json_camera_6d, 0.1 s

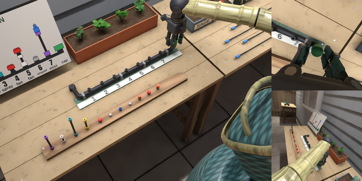R 194 -246 1483, 0 57 82, 75 -55 37, 43. Camera 1159, 0 -57 -82
{"arm": {"position": [0.194, -0.246, 1.483], "rotation": [-0.661, -0.617, 0.427, 0.750, -0.547, 0.372], "gripper": 0.043}}

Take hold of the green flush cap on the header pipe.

{"arm": {"position": [0.193, -0.247, 1.484], "rotation": [-0.661, -0.617, 0.427, 0.751, -0.546, 0.372], "gripper": 0.003}}
